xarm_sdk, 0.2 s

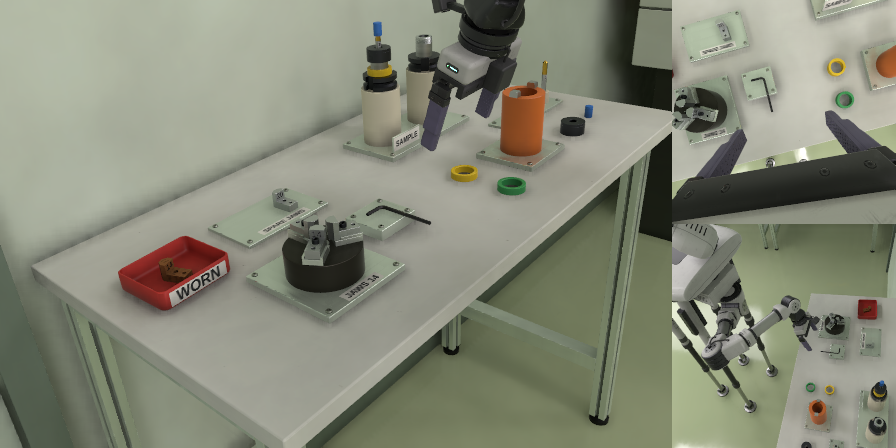R 638 29 171, 35 2 -94, 24 -97 7, 110. Base. Camera -34 590 503, 77 -42 -48, -51 -86 -8
arm.set_servo_cartesian([638.4, 28.8, 171.3, 176.0, -20.3, 15.1])
arm.set_gripper_position(850)
base.move(0.0, 0.0, 0.0)

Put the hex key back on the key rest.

finish()
